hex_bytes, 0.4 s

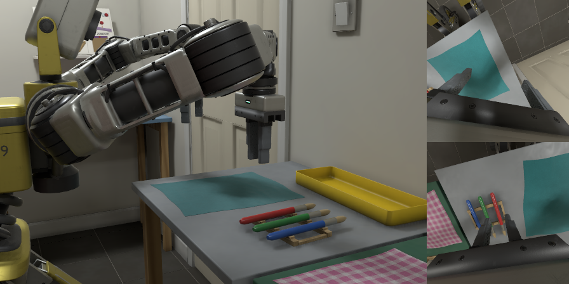R 85 203 876, -1 100 0, -44 0 90, 30. L -59 171 1223, 0 100 0, 26 0 97, 110. Base. Camera 347, 0 20 98, 100 1 0

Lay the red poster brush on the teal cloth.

6EF7D59498017E879DBA597183386B7FF7F0B96000800800800
